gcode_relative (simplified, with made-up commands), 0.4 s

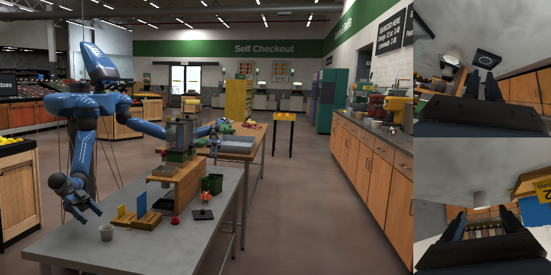R 466 -757 79, 83 -15 -54, 18 98 0, 74. L 746 237 128, 15 -63 -77, 94 32 -8, 18. Base. Camera 1196 -1803 634, -24 96 -18, 97 24 3

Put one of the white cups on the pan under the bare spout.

T2 G91 G1 X-12.0 Y-31.9 Z-54.7 A-7.1 B-6.2 C-8.4 S17.7
